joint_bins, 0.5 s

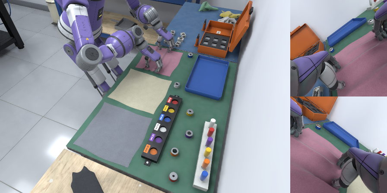R joints 66 44 -77 127 13 -84 79, 414 -97 15, 0 0 -100, 100 0 0, 42, tips 15 17 124, 21 75 125, 4 73 125, -12 74 122. L joints 33 28 -39 127 1 -88 46, 413 101 15, 0 0 -100, -100 0 0, 40, tips 15 -20 124, 21 -76 126, 4 -73 125, -12 -75 122. Torso joints 436. Base. Camera 723 -944 731, -27 63 -73, 92 39 0

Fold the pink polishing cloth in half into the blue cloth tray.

128 128 128 129 128 128 128 0 130 158 120 127 111 124 128 116 125 128 122 128 128 128 128 129 128 128 128 64 128 127 128 127 133 127 128 131 127 128 130 128 128 128 128 128
